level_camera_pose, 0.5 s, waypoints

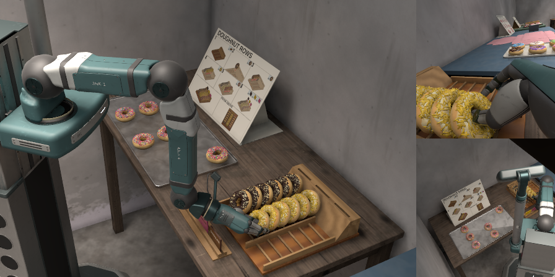R 159 1069 1102, 76 57 32, 48 -14 -87, 17, tips 15 24 124, 15 68 126, 6 44 67. Base. Camera 1903, 1 57 82, 100 -1 0
R540767526576557532548486413017t500500500i500500500m500500500 B500500500

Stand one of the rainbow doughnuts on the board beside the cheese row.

R537765524576557531547486413021t500497500i500504500m500500505
